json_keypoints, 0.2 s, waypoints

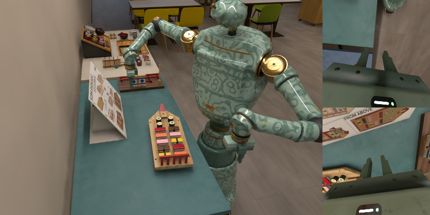R 273 -530 942, 0 0 -100, -56 -83 0, 26. L 389 300 977, 0 1 -100, -79 61 0, 39. Base. Camera 1088 577 1713, -58 -58 -57, -72 70 1
{"right": {"points": [273.0, -530.5, 1062.0, 285.4, -511.1, 942.0, 259.8, -549.4, 942.0]}, "left": {"points": [389.0, 299.1, 1097.0, 365.6, 317.8, 977.1, 412.2, 281.9, 976.8]}, "base": [0.0, 0.0, 0.000]}

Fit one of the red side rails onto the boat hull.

{"right": {"points": [234.9, -576.1, 1058.6, 246.7, -557.5, 938.4, 221.4, -596.1, 938.8]}, "left": {"points": [389.2, 299.1, 1096.9, 365.8, 317.8, 977.0, 412.3, 281.9, 976.8]}}
